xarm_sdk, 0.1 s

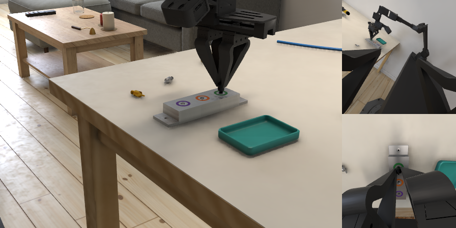R 531 -148 42, 0 0 -100, 34 -94 0, 9. L 241 154 225, 33 -94 -12, -89 -35 29, 66. Camera 132 -674 275, 47 79 -40, 86 -51 0
right.set_servo_cartesian([530.5, -148.0, 42.2, 179.8, -0.1, 19.9])
right.set_gripper_position(111)
left.set_servo_cartesian([241.1, 154.0, 225.4, 113.3, -71.9, -2.7])
left.set_gripper_position(850)

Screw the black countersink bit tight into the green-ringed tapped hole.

right.set_servo_cartesian([530.4, -147.1, 42.1, 179.9, -0.1, -2.1])
right.set_gripper_position(0)
left.set_servo_cartesian([241.1, 154.0, 225.4, 113.1, -71.9, -2.4])
